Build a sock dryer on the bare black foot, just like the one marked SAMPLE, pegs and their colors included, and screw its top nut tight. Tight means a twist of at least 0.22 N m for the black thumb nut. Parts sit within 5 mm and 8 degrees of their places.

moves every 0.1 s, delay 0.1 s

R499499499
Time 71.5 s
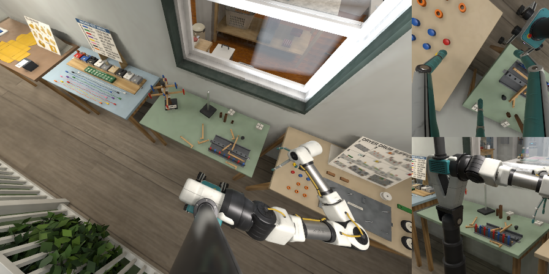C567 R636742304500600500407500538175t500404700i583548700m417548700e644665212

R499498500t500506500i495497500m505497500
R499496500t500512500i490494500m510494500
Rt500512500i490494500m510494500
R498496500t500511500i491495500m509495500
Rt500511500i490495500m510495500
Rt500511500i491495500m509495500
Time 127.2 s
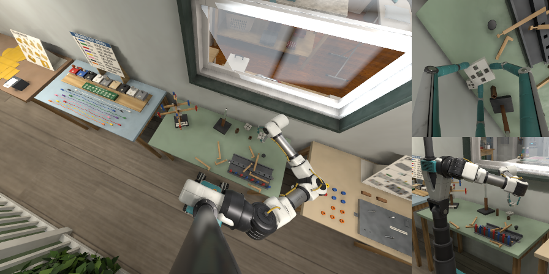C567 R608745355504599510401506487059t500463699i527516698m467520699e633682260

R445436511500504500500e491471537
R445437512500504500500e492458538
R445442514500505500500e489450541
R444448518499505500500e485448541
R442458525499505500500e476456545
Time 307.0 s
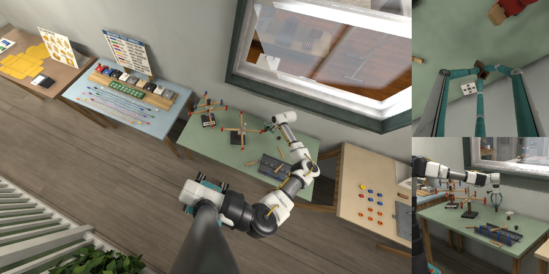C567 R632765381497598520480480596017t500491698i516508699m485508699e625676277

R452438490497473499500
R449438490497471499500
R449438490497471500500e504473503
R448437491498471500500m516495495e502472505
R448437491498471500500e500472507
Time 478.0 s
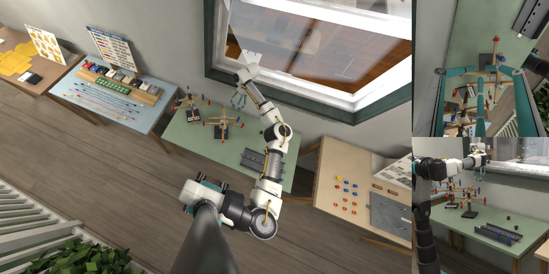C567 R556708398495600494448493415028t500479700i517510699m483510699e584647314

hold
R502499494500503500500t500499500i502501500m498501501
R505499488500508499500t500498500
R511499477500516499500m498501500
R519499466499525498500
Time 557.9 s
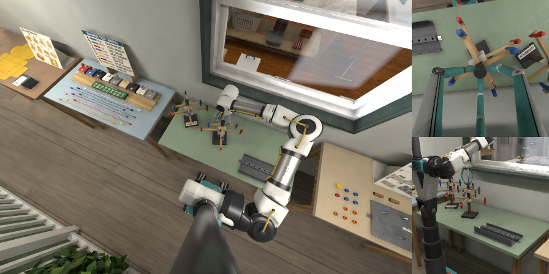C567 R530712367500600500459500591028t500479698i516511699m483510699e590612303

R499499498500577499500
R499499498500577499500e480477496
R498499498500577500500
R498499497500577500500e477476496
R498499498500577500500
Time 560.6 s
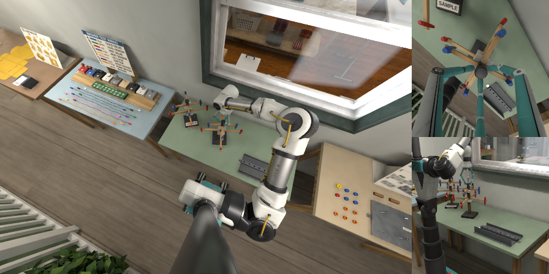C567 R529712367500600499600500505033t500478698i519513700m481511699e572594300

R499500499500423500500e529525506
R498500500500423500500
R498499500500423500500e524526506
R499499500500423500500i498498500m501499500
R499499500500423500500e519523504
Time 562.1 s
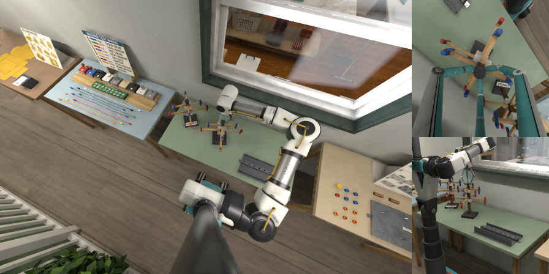C567 R529712367500600499400500499031t500477699i517512699m481511699e594619305

R499499499500423500500e506516502
R498499499500423501500
R499499499500423500500t500501499e505513501
R498500499500424500500t500498501i500498501m499501501
R499499499500429500500i502499501m497501501
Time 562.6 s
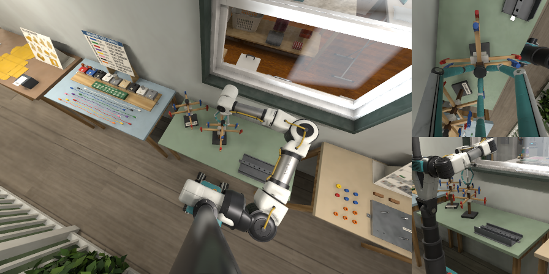C567 R529712367500600499449500414032t500477698i519512699m482511698e596626305

R499499499500438500500t500502500i496497499m503498500e503510501
R499499500500457500500t500508498i490494496m510494497
Rt500511497i486491495m514492496
Rt500506499i493493498m508496498
R498499500500499500500
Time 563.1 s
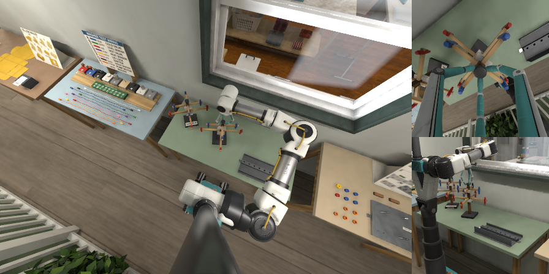C567 R529712367500600500512500401029t500478699i517512699m483509699e597629306

R498499500500515500500i493492498
R498499500500533500500i493492497
R499499500500551500500i492492497e498492499
R499499500500564499500
R499499500500572499500i490494497m506494498e496488499
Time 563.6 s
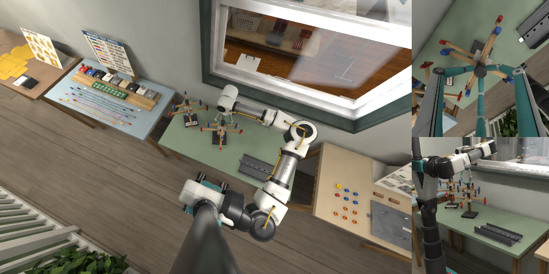C567 R529712367500600499478499402029t500478699i518510699m484511699e597628306

R499500499500576499500t500507498i489494496m507493497e496486498
R499499499501577500500i488494496m508492497
R499499499501577500500e496486498
R499499499500577500500t500509498i487493496m510491496
R499499499500577500500t500509497i488493496e493485499
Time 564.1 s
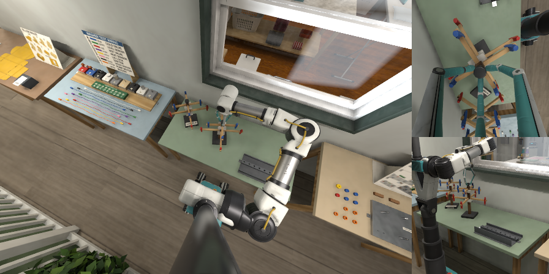C567 R529712367500600500406500466029t500478699i517511699m484510699e595622305

R499499499500578500500
R499499499500578499500m511492496e491482498
R499499498500578499500
R498499498500577500500e489481498
R498499498500577500500
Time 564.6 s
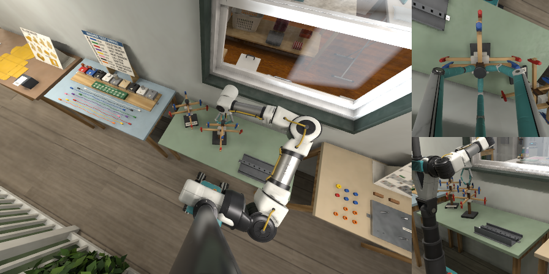C567 R529713367500600500423500563028t500478698i517511699m483510699e592616304

R498499498500577500500e487480497
R498499498500577500500
R498499498500577500500e484479497
R497499498500578500500
R497499498500578500500e480478497
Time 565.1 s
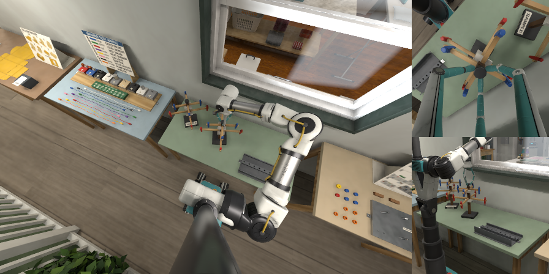C567 R529713367500600500514500599028t500479698i517511699m483510699e587608303

R497499498500578500500
R497499498500577499500e475477496
R497499499500577499500
R497499499500577499500t500507498m511490495e470477496
R497499499501577500500
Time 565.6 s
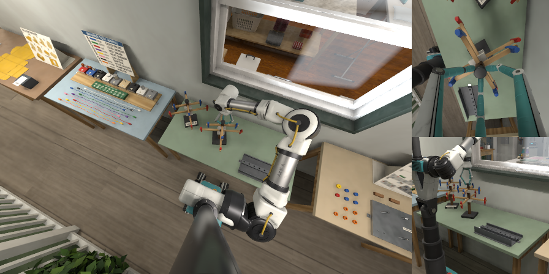C567 R529713367501600499592500538028t500479698i517511699m484511699e579599301

R497499499501576500500e467478495
R497499499501571500500
R497499500500561500500e466484496
R497499500500543500500
hold
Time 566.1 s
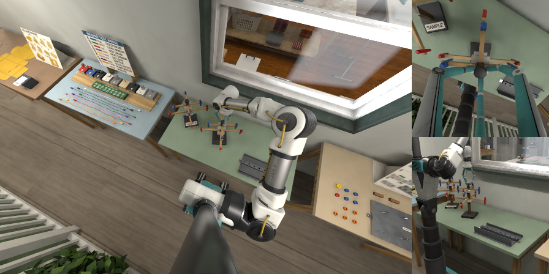C567 R529713367500600499585500448028t500478698i517511699m484510698e567591299

hold
hold
hold
hold
Rt500506499i490495497m507493497
Rt500502500i497498499m503498499
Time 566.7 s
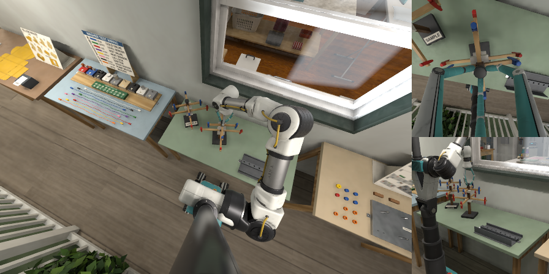C567 R530713367500600499577500436028t500478698i517511699m484510698e563589298

R497499501t500499500i501500500m499500500
R497499501500497500500t500499500i501500500m499500500
R497499501500484500500t500498500i501500500m499500500
R498499500500468500500t500499500e515509504
R498499500500451500500t500501500
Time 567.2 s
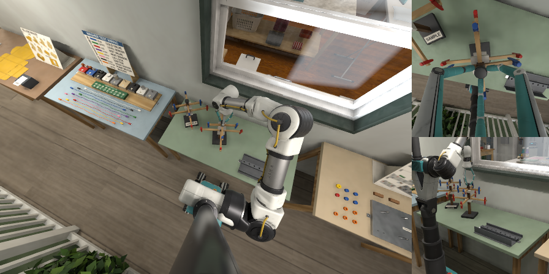C567 R529713367500600499578500437032t500477698i519513699m482512699e563589299

R499500499500439500500
R499500499500432500500e533521506
R499499500500428500500i499498500m502499500
R499499500500427500500m503499499e530523506
R499499500500426500500
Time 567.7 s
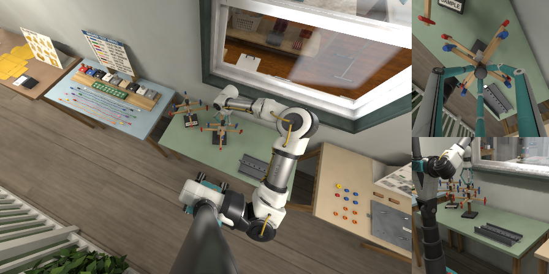C567 R529713367500600500599500511033t500478698i520512699m480511699e574595300

R499499500500426501500i500500499m504500499e526523505
R499499500500426501500
R498499500500427501500m505500499
R498499499500427500500e519524505
R498499500500427500500i500500501
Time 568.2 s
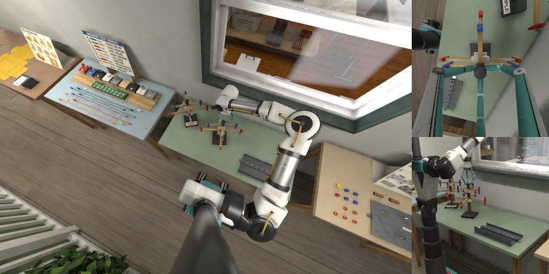C567 R529713367500600500545500589032t500478698i519511698m481511699e584604302

R498499500500426500500e515522504
R498500500500426500500m505499499
R498500499500426500500e512521504
R498499499500426500500
R498499499500426500500t500501499e509518503
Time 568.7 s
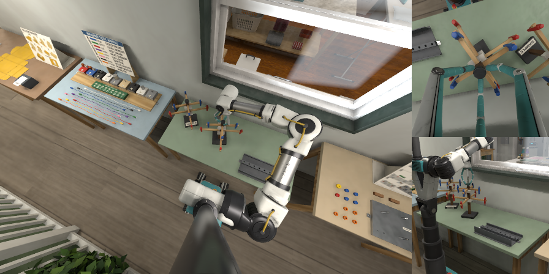C567 R529713367500600500451500587032t500477699i519511699m482511699e590613304

R498499499500426500500
R498499499500426500500t500502499m503499499e507517503
R499500499500426500500
R498499499500427500500e506516503
R498500499500427500500
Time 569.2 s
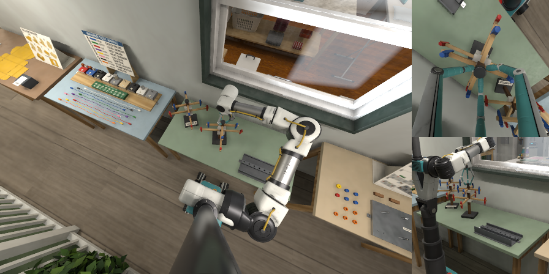C567 R529713367500600500400500507031t500477698i519511699m483511698e593619305

R498499499500426500500e505514502
R498499499500426500500t500502500m502500499
R499499500500426500500
R499499499500426500500e504514502
R499499500500426500500i499500499m501500500
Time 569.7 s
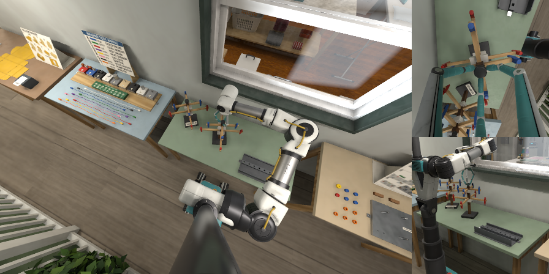C567 R529713367500600500432499427031t500478698i520512699m484511698e596625306

R499499500500426500500t500502500i499499499e503511501
R499500499500427500500t500504500i492494498m505497500
R499499499500433500500t500518494i474483490m522486491
R499499499500442500500t500531488i459474479m539477480e503509500
R498499500500460500500t500535484i455471474m546476474
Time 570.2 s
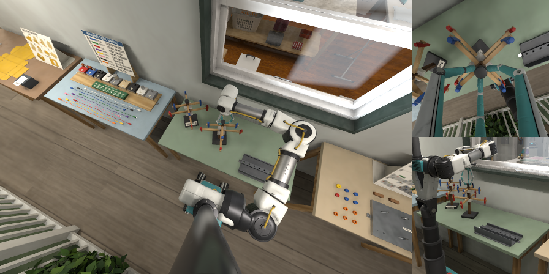C567 R529713367500600499531499405028t500480698i518512699m483509698e597630306

R498499500500477500500t500533485
Ri457470475
R499499500501499500500m546477475
R499499500501515500500t500532487m546478475
R499499500501532500500e501497499
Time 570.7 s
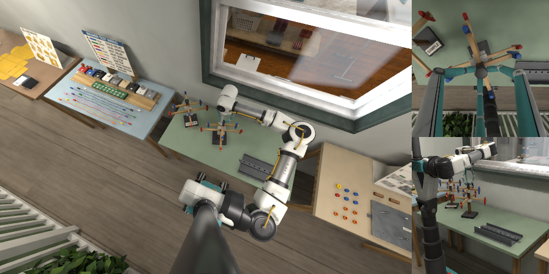C567 R529713367500600499562499421026t500482697i516513698m483508698e597631306

R499499500500550500500
R499499500500563500500e498490499
R499499499500571500500
R499499499501574499500e497486498
R499499499501575499500
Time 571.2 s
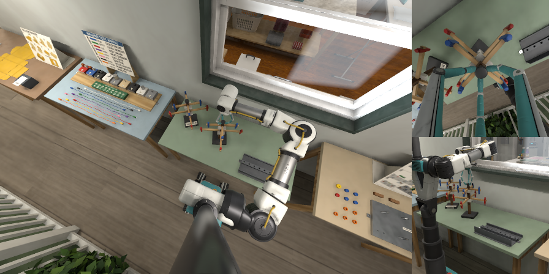C567 R529713367500600499504499400026t500482697i517512699m484509698e596629306

R499499499501576499500e497487498
R498499499501576500500
R498499499500576500500e495485498
R498499498500576500500i455472474m545478475
R498499498500576500500
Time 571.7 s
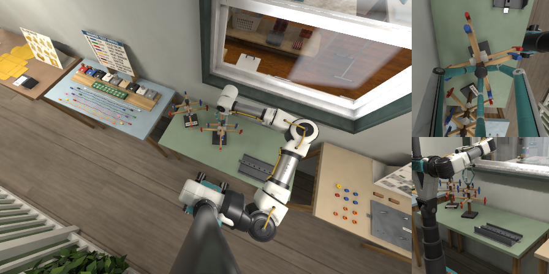C567 R529713367500600500418500443026t500481697i518511699m485509698e595624305

R498499498500576499500e493484498
R497499498500576499500
R497499498500576499500
R497499498501576499500e491483498
R496499498501576500500i454474474
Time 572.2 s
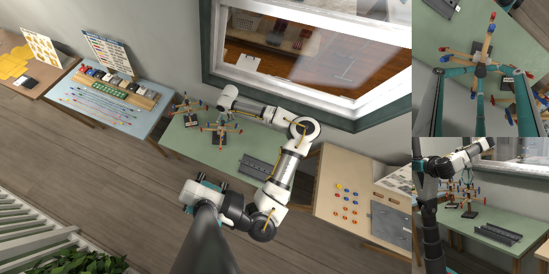C567 R529713367500600499408501540026t500481697i518511699m485509697e592618304

R496499499501576500500e488481498
R496499499500576500500e486480498
R496499500500575500500e484480498
R496499500500570500500e485482498
R495499500500560500500e487485498
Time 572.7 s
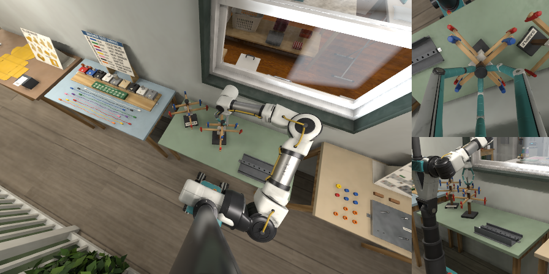C567 R529713367500600500485500599026t500481697i518511698m485509698e587610304

R496499500500542500500
R496499501
hold
hold
hold
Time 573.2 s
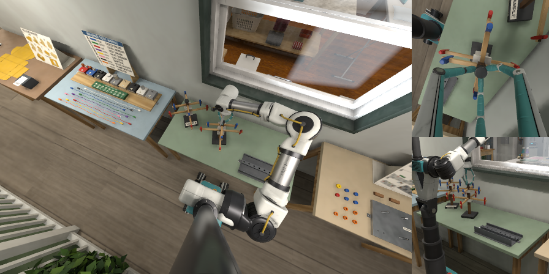C567 R529713367500600500539500592026t500482697i518511699m485510698e584605303

Ri453475475
hold
hold
R497499501500515500500
R497499501500532499500
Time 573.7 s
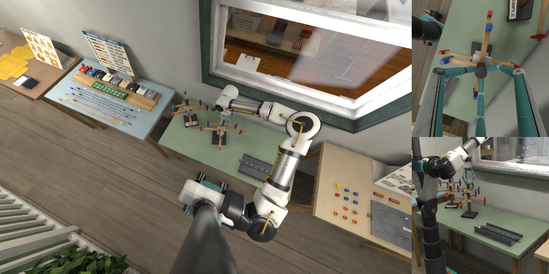C567 R529713367500600500540500592026t500482697i518511699m485510698e584605303

R497499501500551499500e485486498
R497499501500562499500t500532487i452476475
R497499501500563500500e479481497
R498499501500558500500
R498499501500541500500i451478474m543475475
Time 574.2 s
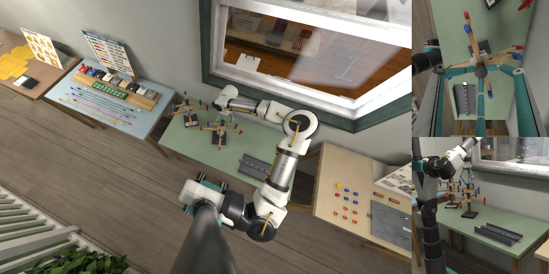C567 R529713367501600499585500553026t500482697i519510699m486511697e579600302

hold
Ri448481474m540473475
Rt500531487i447482474m539471475
hold
R499499502500501500500i446483474
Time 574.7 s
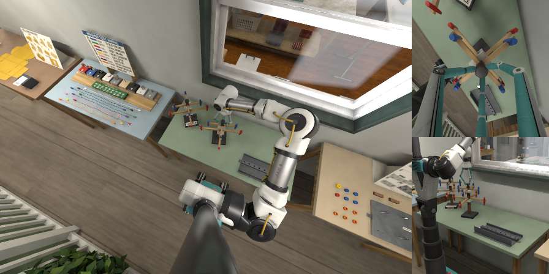C567 R529713367500600499598500521026t500482697i522508699m489513697e576597301

Rm538470475
Ri445484473
hold
R499499501500501500500
R499499501500510500500i445485474m539470475
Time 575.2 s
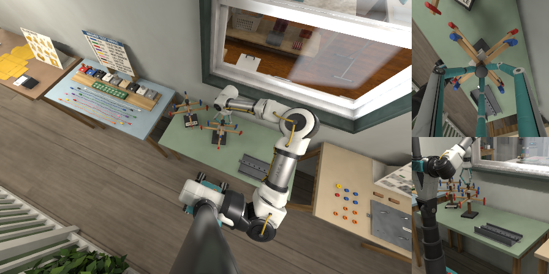C567 R529713367500600500598500520026t500482697i521509699m488512697e576597301

R499499501500523500500
R499499501500539500500e484490498
R499500501500551500500i445485473m538469474
R499499501500555500500
R499499501500553500500i444487473m538468474
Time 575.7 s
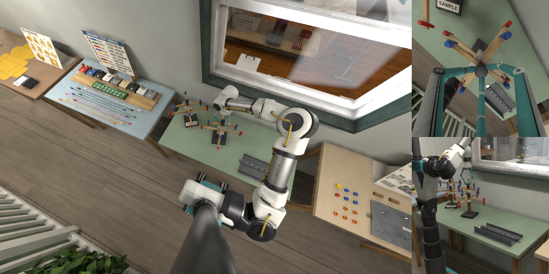C567 R529713367500600500599500488026t500482697i521509699m488511697e572594300

R500499501500540500500t501530488e480491498
R500499501500525500500t501531488m536467475
hold
Rt501531488i443487473m535466476
hold
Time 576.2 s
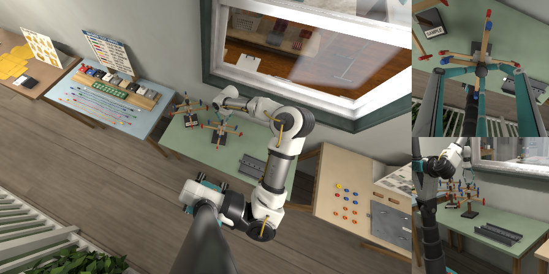C567 R529713367500600500583500445026t500482697i521510699m489512697e566590299

Rt501531487i443488472m534465475
hold
Rt501531487m534465475
Rt501531487
Rt501531487i443487472m534465475
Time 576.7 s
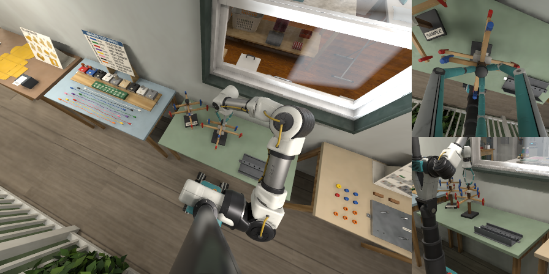C567 R529713367500600500582500443026t500482697i520511699m489511697e565590299

Rt501531488
Rt501531488
Rt501530488i489472491m537487482
Rt500530488i497477496m533489485
Rt500525490i500480497m529493488
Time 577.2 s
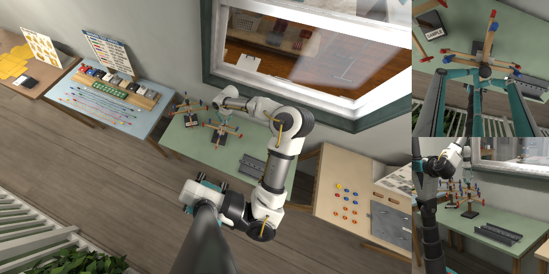C567 R529713367500600500581500442019t500490694i475510683m495491690e566590299

Rt500507498i517493505m509505499
R503500499500500499500t500487503i538505512m487518506
Rt500481504i543511512m479522508
Ri543512511m480522507
Ri535507506
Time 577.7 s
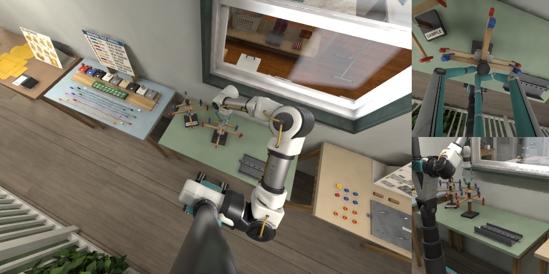C567 R530713367500600499581499441022t500478698i499514694m485505697e566590299

Ri517498501
Ri502496500
R497495499i494496499
R498490500
R500481498
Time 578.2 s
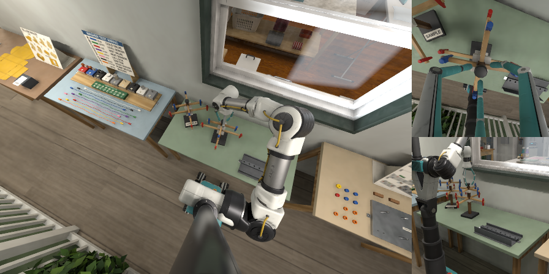C567 R529713367500600500581499442049t500470700i529516700m474514699e565590299

R504472494
R514467482
R528468467
R541471454e536468457
R548474446e539468450
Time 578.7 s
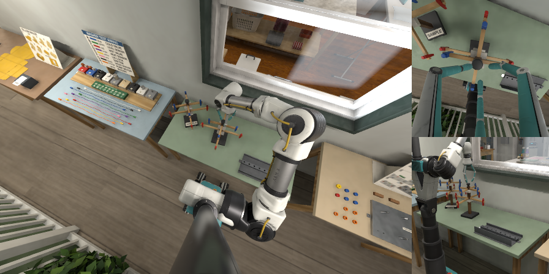C567 R533704363501600500581500442047t500470700i526515699m474514699e570584292

R547476446e538472449
R543479450e535479452
R533483461e528485461
R524488471e520491472
R514492483
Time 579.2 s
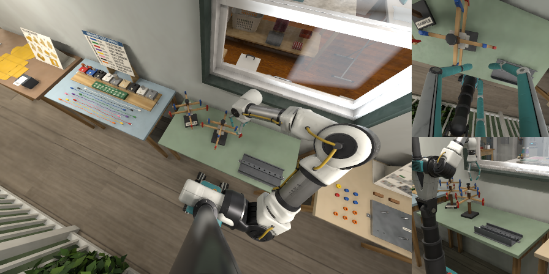C567 R551695345500600500581500442047t500470700i526515699m474514699e583573274

R506495491
hold
hold
hold
hold
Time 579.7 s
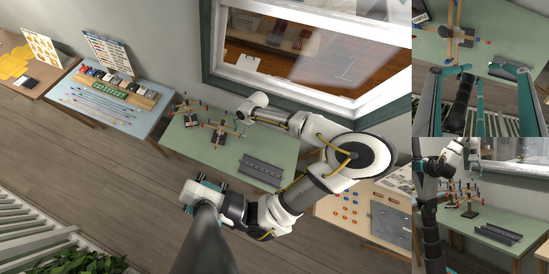C567 R555693340500600500581500442047t500470700i526515699m474514699e586572270

hold
hold
hold
hold
hold
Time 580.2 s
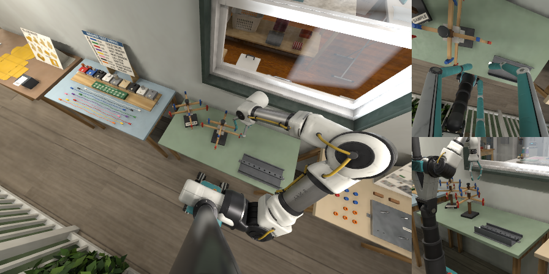C567 R555693340500600500581499442047t500470700i526515699m474514699e586572270

done
